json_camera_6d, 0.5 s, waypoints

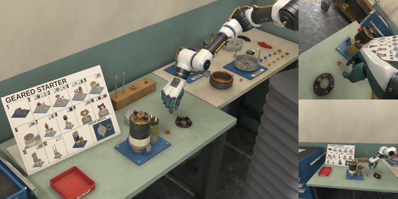R 104 41 1770, -6 83 55, -57 42 -70, 9, tips 15 30 124, 15 64 126, 7 43 74, -10 40 66, -22 39 59. Base. Camera 1107, 5 -83 -56
{"arm": {"position": [0.104, 0.041, 1.770], "rotation": [0.817, 0.356, -0.454, -0.574, 0.424, -0.700], "gripper": 0.009, "thumb": [0.015, 0.030, 0.124], "index": [0.015, 0.064, 0.126], "middle": [0.007, 0.043, 0.074], "ring": [-0.010, 0.040, 0.066], "little": [-0.022, 0.039, 0.059]}, "base": [0.000, 0.000, 0.000]}

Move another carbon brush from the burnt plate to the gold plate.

{"arm": {"position": [0.134, 0.055, 1.838], "rotation": [0.802, 0.366, -0.472, -0.594, 0.415, -0.689], "gripper": 0.009, "thumb": [0.015, 0.030, 0.124], "index": [0.015, 0.065, 0.126], "middle": [0.006, 0.043, 0.074], "ring": [-0.010, 0.040, 0.066], "little": [-0.021, 0.039, 0.059]}, "base": [0.000, 0.000, 0.000]}
